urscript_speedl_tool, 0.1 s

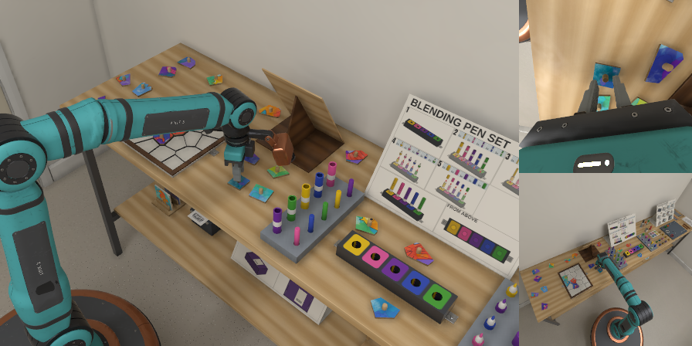R -64 1051 1089, 0 100 0, 19 0 98, 27. Base. Camera 1092, 0 69 72, 100 1 0

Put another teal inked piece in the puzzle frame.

speedl(in_tool([-0.006, 0.005, 0.032, 0.00, 0.00, 0.00]), a=5)
rq_move(193)
set_base([0.000, 0.000, 0.00])
